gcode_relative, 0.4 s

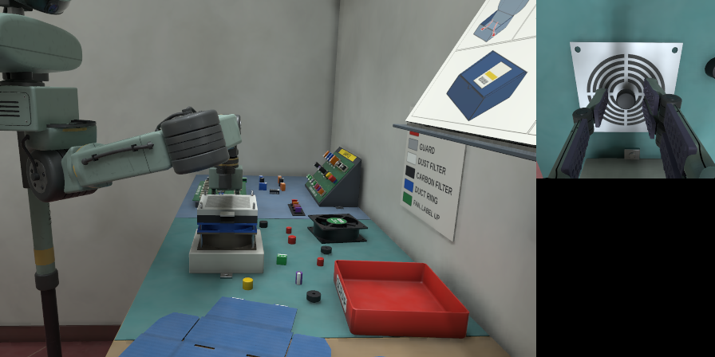R 556 171 25, 0 1 -100, 100 1 0, 42. Base. Camera 592 -880 366, 7 98 -21, 100 -6 3

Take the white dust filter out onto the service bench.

G91 G1 X0.7 Y-17.4 Z62.6 A-0.4 B4.3 C0.0 S81.8
